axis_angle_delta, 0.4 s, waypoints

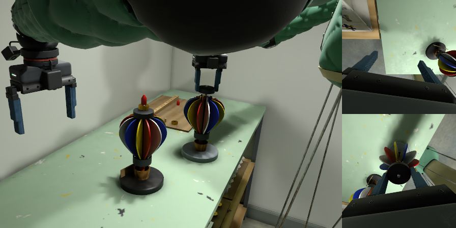R 519 44 265, 0 0 -100, -68 -73 0, 59. L 579 620 291, 0 0 -100, 0 -100 0, 110. Base. Camera 14 948 547, 55 -76 -35, -80 -60 6

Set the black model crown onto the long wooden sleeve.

right position: 0.0 0.0 -1.0; rotation: -0.26 -0.40 -0.88 0.2; gripper: 4.9
left position: 0.0 0.0 0.0; rotation: 0.59 -0.72 0.37 0.1
